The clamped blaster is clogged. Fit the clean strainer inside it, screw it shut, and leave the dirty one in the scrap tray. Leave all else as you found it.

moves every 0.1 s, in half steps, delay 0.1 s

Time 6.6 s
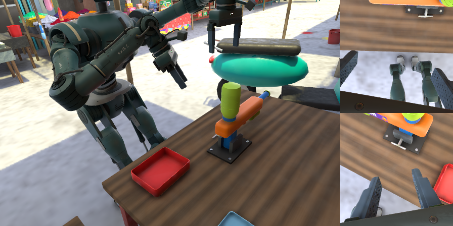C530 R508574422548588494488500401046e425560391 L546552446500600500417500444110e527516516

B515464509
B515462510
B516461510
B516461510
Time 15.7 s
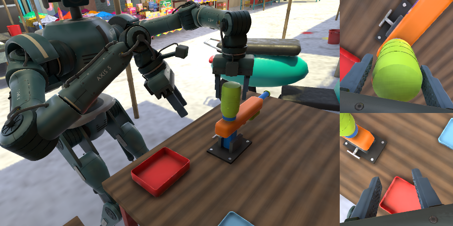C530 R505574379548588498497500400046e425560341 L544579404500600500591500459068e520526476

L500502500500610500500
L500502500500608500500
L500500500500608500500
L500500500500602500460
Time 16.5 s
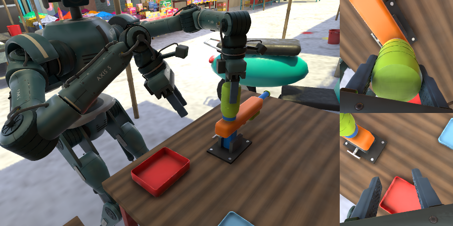C530 R505574379548588498497500400046e425560341 L543579404500600500501500400056e521529476

L500498500500394500490
L500498500500388500490
L500498500500390500500
L500498500500388500500
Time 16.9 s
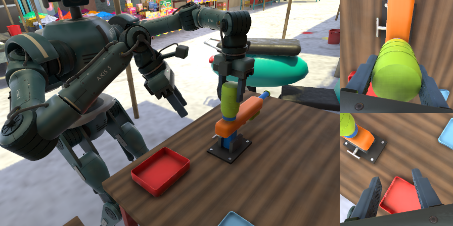C530 R505574379548588498497500400046e425560341 L544579404500600500568500427056e520527476

L500498502500386500500
L500498502500390500500
L500498502500388500500
L498498502500388500500e496486499
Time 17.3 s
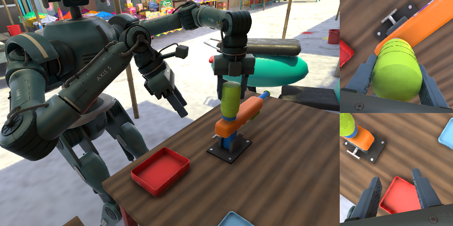C530 R505574379548588498497500400046e425560341 L544579404500600500600500498056e520526475

L498498502500390500500
L498498502500388500500
L498498502500388500500
L498498500500388500500
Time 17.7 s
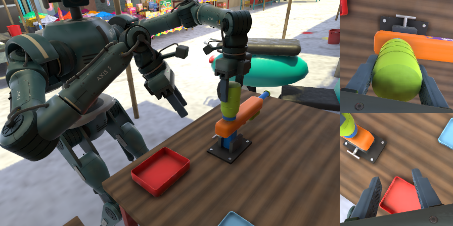C530 R505574379548588498497500400046e425560341 L544579404500600500571500570056e519523475

L498496500500386500500
L496496501500388500500
L496496501500388500500
L496496501502388500500
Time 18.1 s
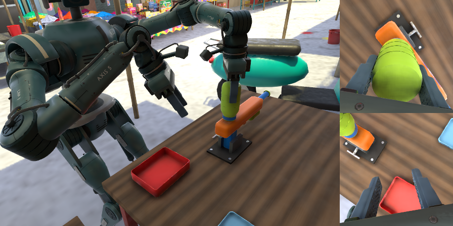C530 R505574379548588498497500400046e425560341 L544579404500600500498500600056e518522475

L496496501502390500500e491482494
L496496501500390500500
L496496501500388500500
L498496498502388500500
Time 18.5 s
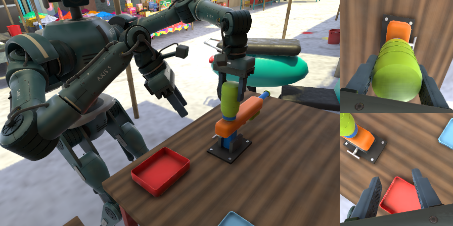C530 R505574379548588498497500400046e425560341 L544579404500600500427501569056e517519475

L498496498500390502500
L498496498500396500500
L498496498500434500500
L498496498500472502500
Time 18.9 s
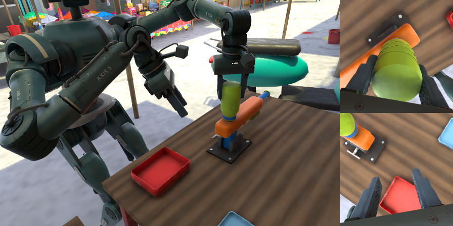C530 R505574379548588498497500400046e425560341 L544579404501600500400501501056e516517474

hold
hold
L500500500500500500500
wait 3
L498498498500546502513
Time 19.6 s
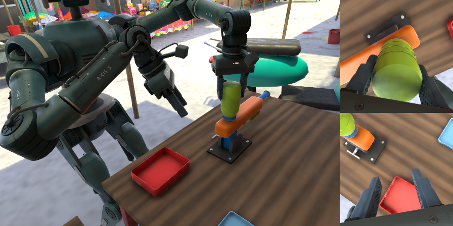C530 R505574379548588498497500400046e425560341 L544579404501600500400500495056e516516474

L498496498500588502500
L498496498500608500500
L500500500500608500500
L500502500500606500500
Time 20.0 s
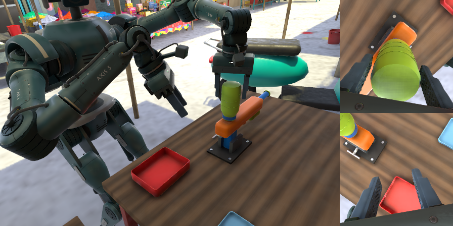C530 R505574379548588498497500400046e425560341 L544578404500600500410500544069e517518474

L502502502500608500500
L500502500500608500500
L500500500500608500500
L500500500500608500500
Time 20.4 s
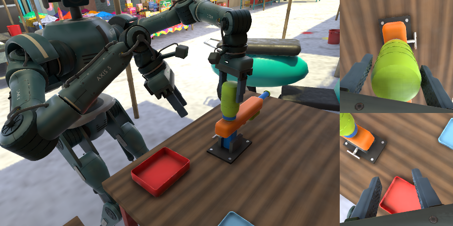C530 R505574379548588498497500400046e425560341 L544578404500600500466500594069e518521475

L500500500500608500500
L500500500500608500500
L500500500500608500500
L500500500500608500500
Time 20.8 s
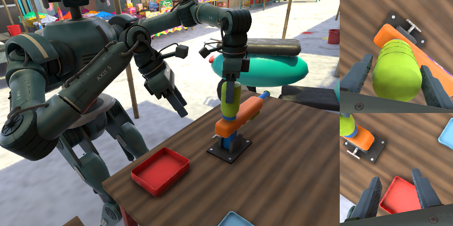C530 R505574379548588498497500400046e425560341 L544578404500600500542500591069e519523475

L500502500500608500500e500502502
L500500500500608500500
L500500500500606500500
L500500500500608500500
